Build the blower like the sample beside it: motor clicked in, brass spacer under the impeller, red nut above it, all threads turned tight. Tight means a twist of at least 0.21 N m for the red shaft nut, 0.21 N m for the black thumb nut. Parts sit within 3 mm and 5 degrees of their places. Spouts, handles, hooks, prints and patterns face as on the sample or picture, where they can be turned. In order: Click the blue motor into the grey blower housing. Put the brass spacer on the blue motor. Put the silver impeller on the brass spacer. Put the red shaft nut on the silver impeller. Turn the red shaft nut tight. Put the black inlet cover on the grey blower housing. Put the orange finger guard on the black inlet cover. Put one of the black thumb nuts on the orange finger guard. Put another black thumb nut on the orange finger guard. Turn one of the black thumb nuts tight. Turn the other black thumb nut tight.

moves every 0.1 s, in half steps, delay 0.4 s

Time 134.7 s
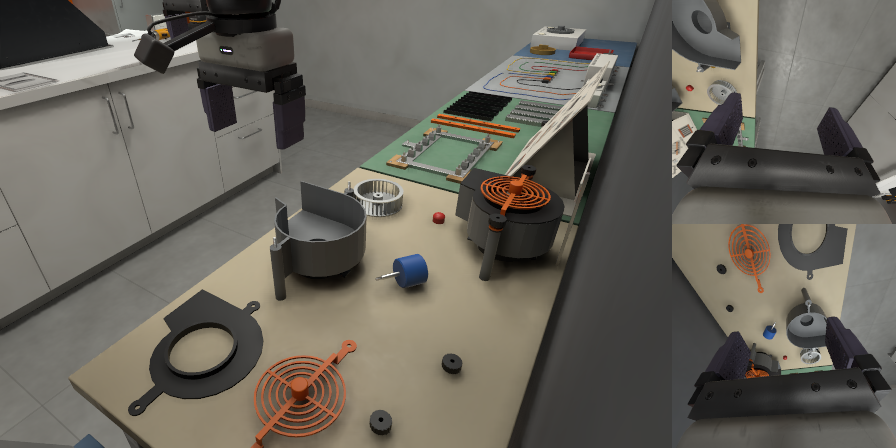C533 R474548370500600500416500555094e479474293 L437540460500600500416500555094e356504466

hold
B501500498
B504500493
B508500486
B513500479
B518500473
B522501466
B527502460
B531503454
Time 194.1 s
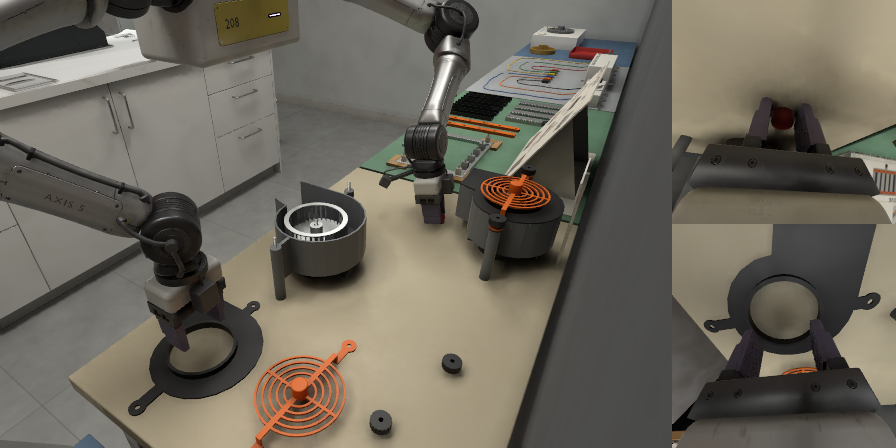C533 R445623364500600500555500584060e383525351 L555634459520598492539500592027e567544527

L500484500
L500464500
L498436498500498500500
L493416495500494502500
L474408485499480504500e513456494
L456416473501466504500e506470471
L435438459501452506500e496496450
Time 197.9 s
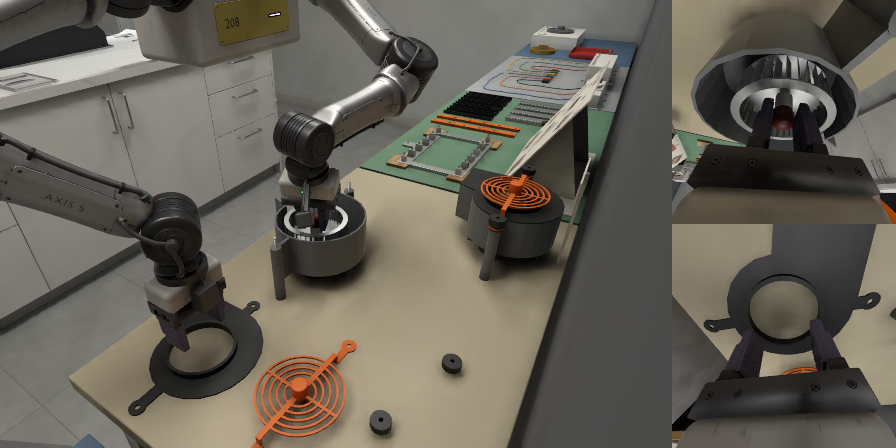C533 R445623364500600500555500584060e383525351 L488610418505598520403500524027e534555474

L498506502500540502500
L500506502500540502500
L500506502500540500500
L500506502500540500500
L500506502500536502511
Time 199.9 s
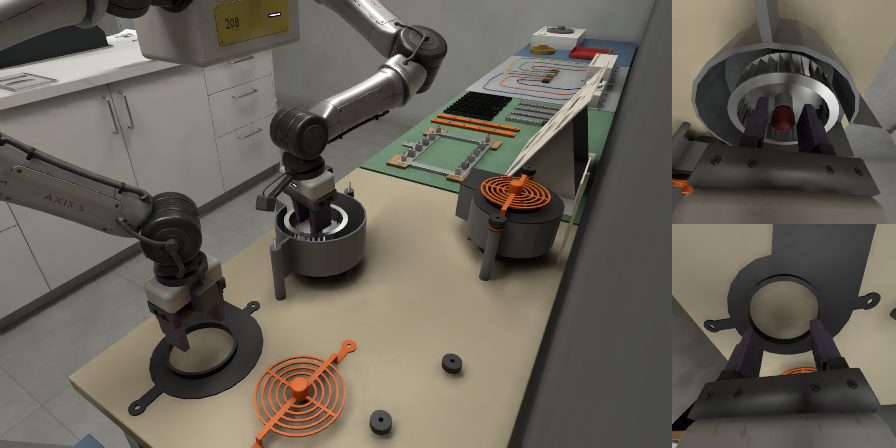C533 R445623364500600500555500584060e383525351 L488611420506600505432500574038e540551476

hold
L500500498500500500462
hold
hold
hold
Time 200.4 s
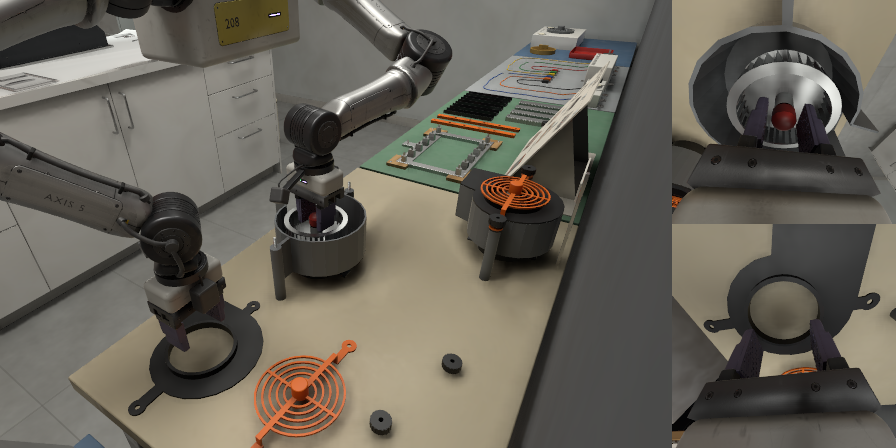C533 R445623364500600500555500584060e383525351 L488612420500600500426500568038e542553480

hold
L500500500
hold
hold
L500500500500546500500
L500500500500590500500
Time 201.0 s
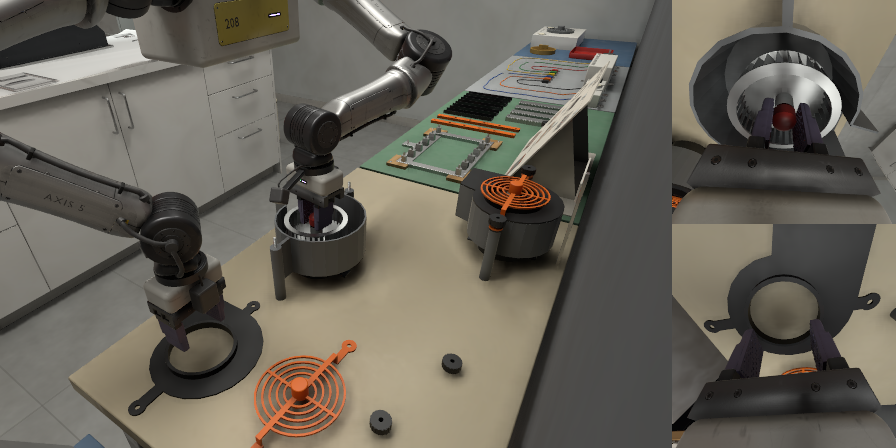C533 R445623364500600500555500584060e383525351 L488612420500600500426500568026e542553480

L500500500500606500500e507468485
L500500500500608500500
L500500500500608500500
L500500500500606500500
L500500500500608500500
L500500500498608500500
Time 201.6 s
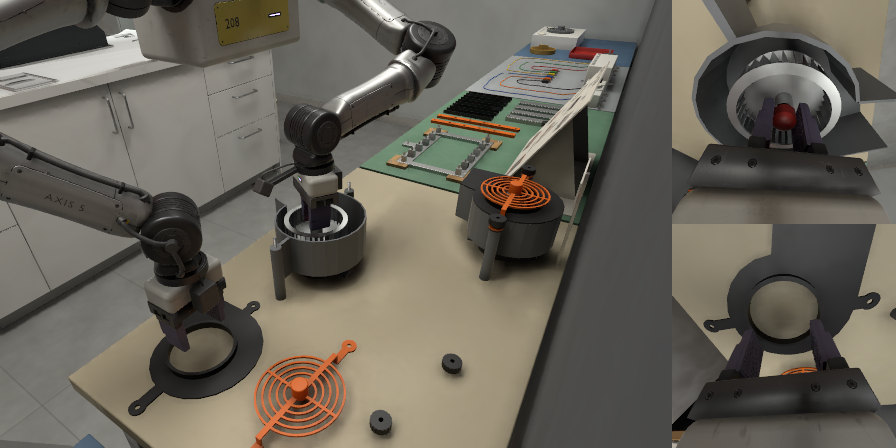C533 R445623364500600500555500584060e383525351 L488612420500600500480500598026e544546477

L500500500500606500500
L500500498500608500500
L500500498498608502500
L500500498500608502500
L500500498500608500500
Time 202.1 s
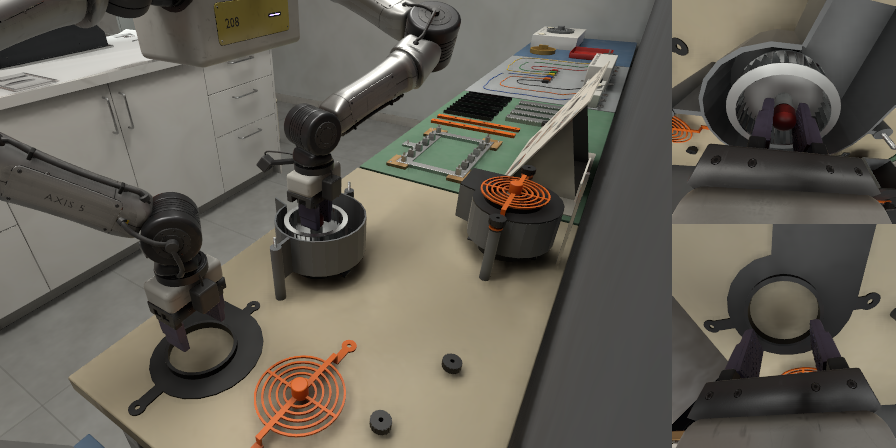C533 R445623364500600500555500584060e383525351 L488612420500600500572500569026e544537473

L500500498498604502500
L500500498500582502500
L500500500500556500510
L500500500500530500508
hold
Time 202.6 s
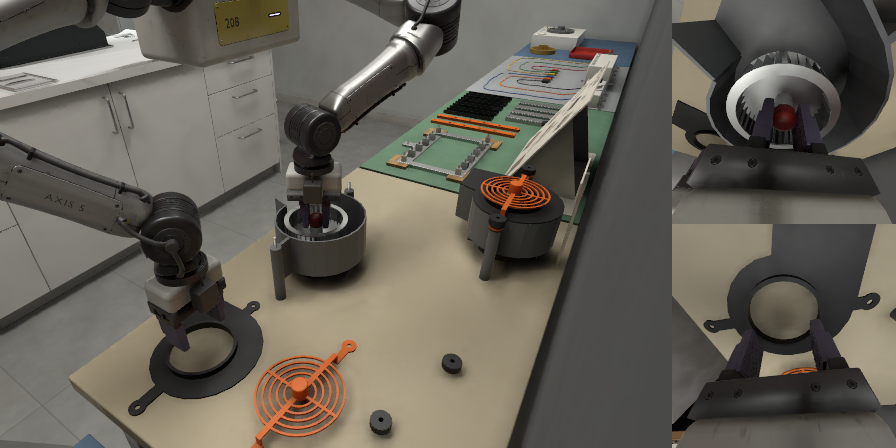C533 R445623364500600500555500584060e383525351 L488612420500600500594500467026e543530469

hold
hold
hold
hold
hold
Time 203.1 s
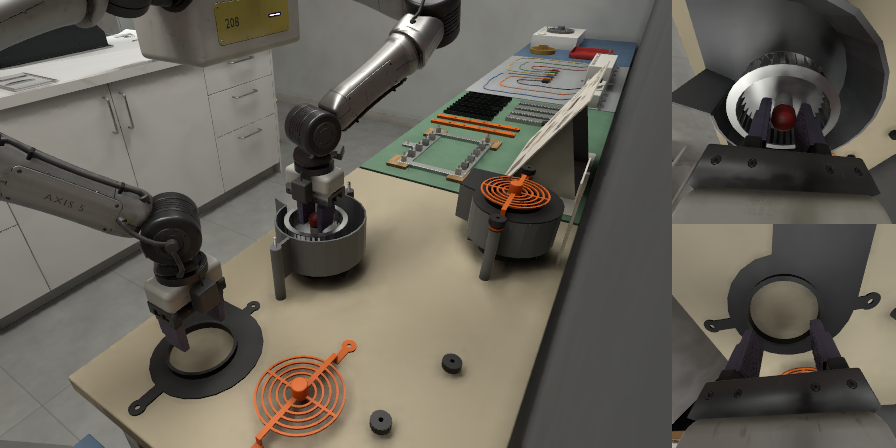C533 R445623364500600500555500584060e383525351 L488612420500600500582500443033e543528468

L500500500500454500500
L500500500500408500500
L500500500500390500500
L500500500500390500500
L500500500500390500500
L500500500500390500500
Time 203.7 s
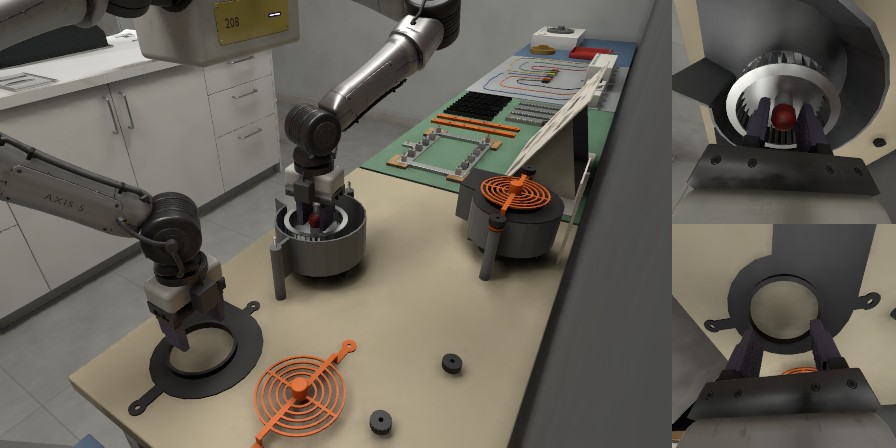C533 R445623364500600500555500584060e383525351 L488612420500600500596500473034e544530469

L500500500500390500500e502536519
L500500500500390500500
L500500500500388500500
L500500500500388500500
L500500500500390500500
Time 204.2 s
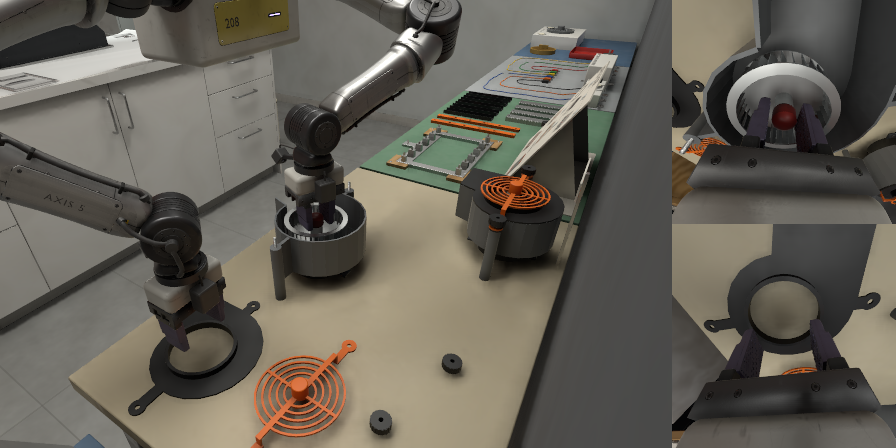C533 R445623364500600500555500584060e383525351 L488612420500600500565500576034e544538473

L500500500500390500500
L500502500500390500500
L500502500500390500500
L500500500500390500500
L500500500500390500500
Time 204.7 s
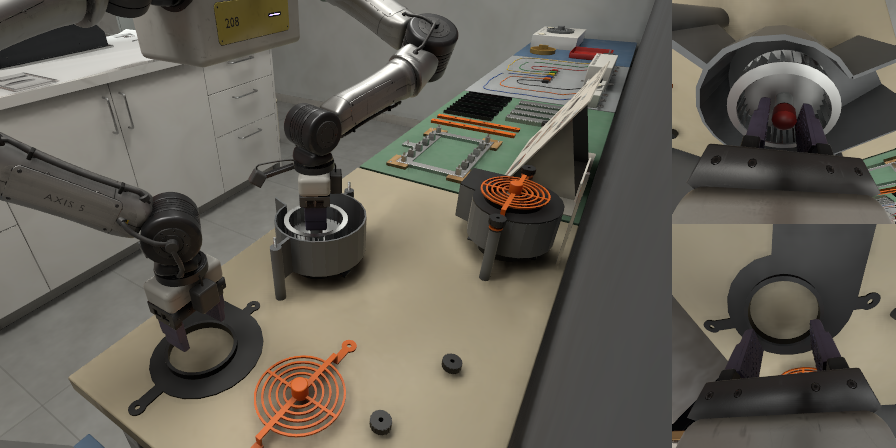C533 R445623364500600500555500584060e383525351 L488612420500600500467500594034e544547478

L500500500500390500500
L500500500500390500500
L500500500500390500500e477548522
L500502500500390500500
L498502502502390500500
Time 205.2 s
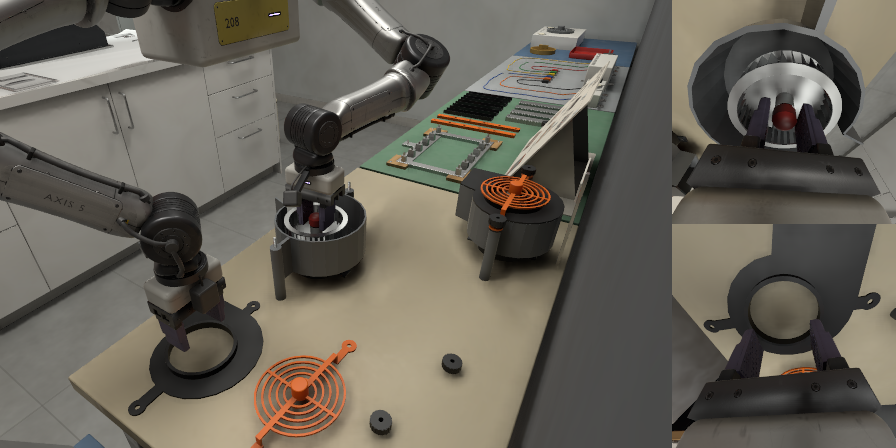C533 R445623364500600500555500584060e383525351 L488612420500600500402500520034e541558483

L500500500500390500500
L500500498500390500500
L500500500500390500500e482522509
L498500500502390498500e496502499
L502500500500394498500e503496496
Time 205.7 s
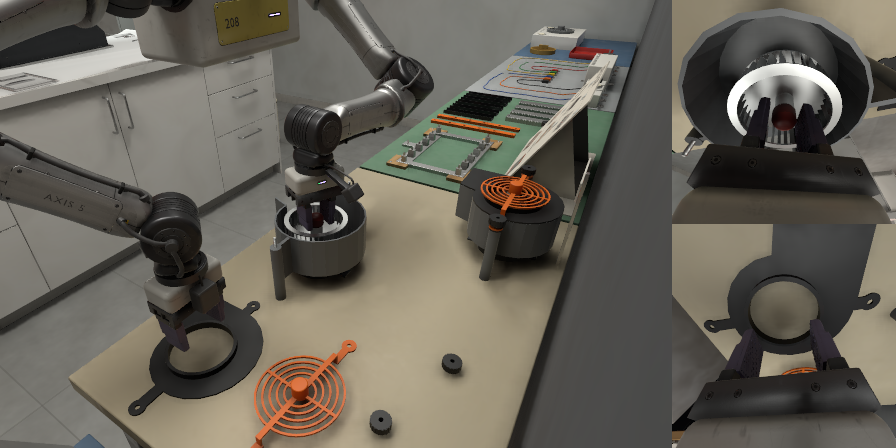C533 R445623364500600500555500584060e383525351 L488612420499600500425499433034e534570488

L500500500500414500500e502498498
L500500500500440500500
L500500500500470500500
L500500500500490500500
hold
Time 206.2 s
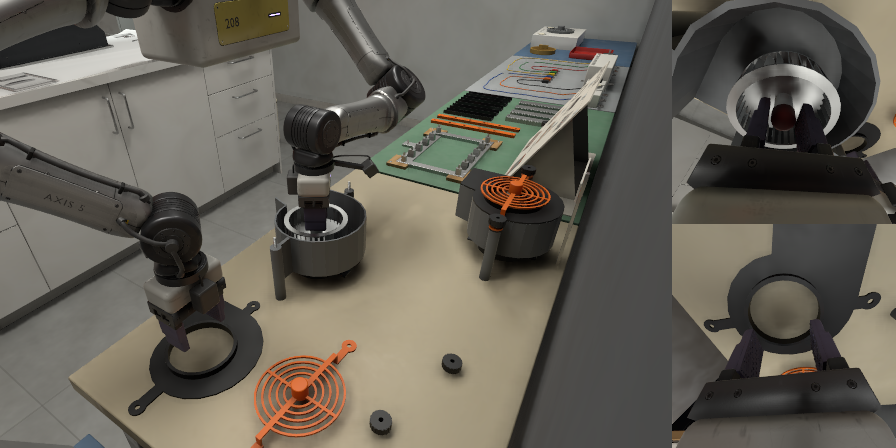C533 R445623364500600500555500584060e383525351 L488612420500600500517500401034e532572489

L500500500500500500466
hold
hold
hold
hold
hold
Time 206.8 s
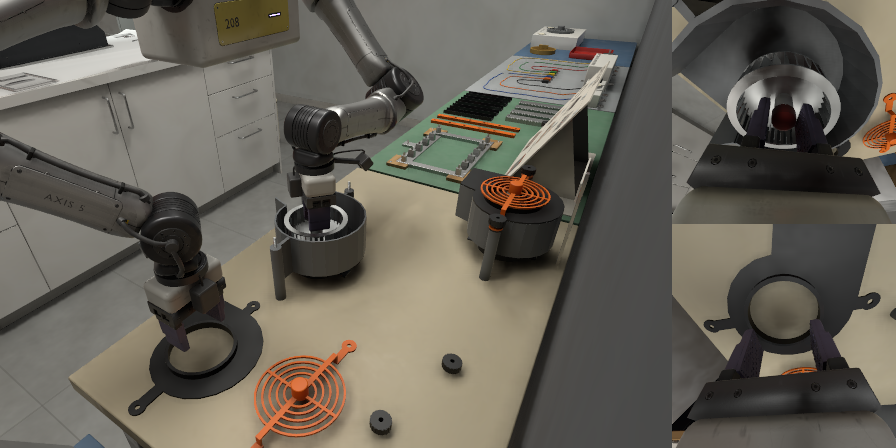C533 R445623364500600500555500584060e383525351 L488612420500600500526500403033e531573490

hold
hold
L500500500500546500500
L500500500500594500500
L500500500500612500500
L500500500500610500500
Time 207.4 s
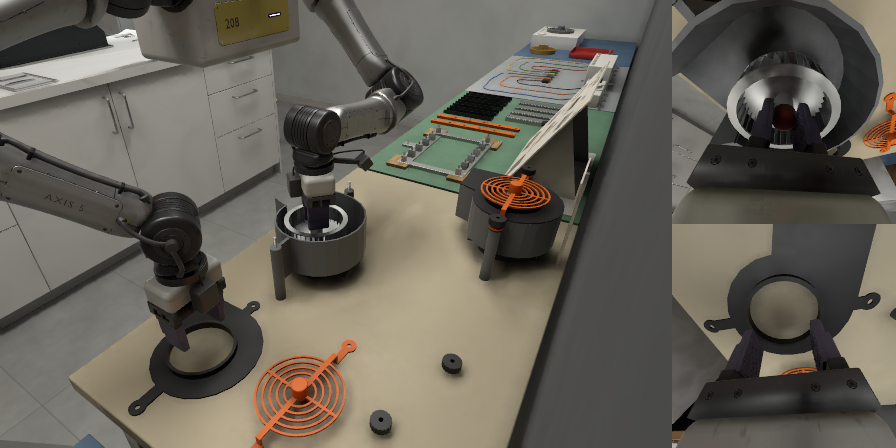C533 R445623364500600500555500584060e383525351 L488612420500600500526500403025e531573490

L500500500500610500500
L500500500500612500500
L500500500500612500500
L500500500500612500500
L500500500500612500500
